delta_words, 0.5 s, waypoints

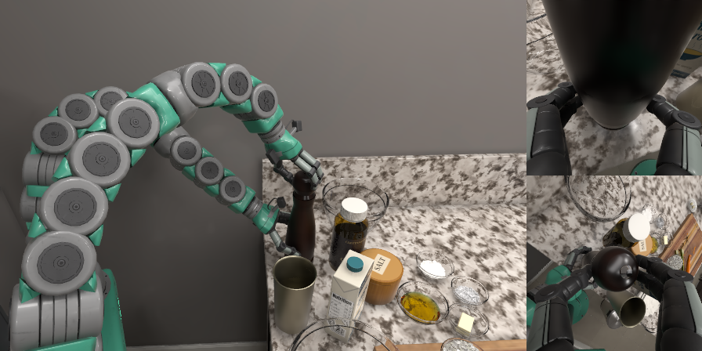R 100 483 717, 50 86 4, 69 -37 -62, 53, tips 0 -36 145, 12 34 147, -12 34 146. L 101 687 720, 79 58 -20, -25 1 -97, 77, tips 0 48 146, 12 -45 147, -12 -46 147. Camera 772, 0 55 84, 100 0 0

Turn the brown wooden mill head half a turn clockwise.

R right 0 tipaway 0 open 14t500493500i500507500m500506500 L right 0 tipaway 0 open 13t500507500i500492500m500493500
